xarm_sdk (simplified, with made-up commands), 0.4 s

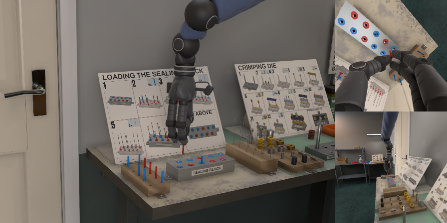R 777 8 127, -3 8 -100, -11 99 8, 0, tips 0 -10 177, 15 10 179, -15 7 178. Base. Camera 167 1181 559, 47 -84 -26, -87 -50 3
arm.set_servo_cartesian([776.6, 8.0, 127.2, 175.3, -1.3, -173.7])
arm.set_gripper_position(0)
arm.move_thumb(0.0, -10.1, 176.8)
arm.move_index(15.2, 9.6, 178.6)
arm.move_middle(-15.2, 7.0, 177.6)
base.move(0.0, 0.0, 0.0)

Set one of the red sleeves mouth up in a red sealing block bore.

arm.set_servo_cartesian([757.9, -7.4, 99.1, 175.3, -1.9, -173.7])
arm.move_thumb(0.0, -8.7, 176.3)
arm.move_index(15.2, 7.7, 178.1)
arm.move_middle(-15.2, 6.9, 177.7)
base.move(0.0, -0.1, 0.0)
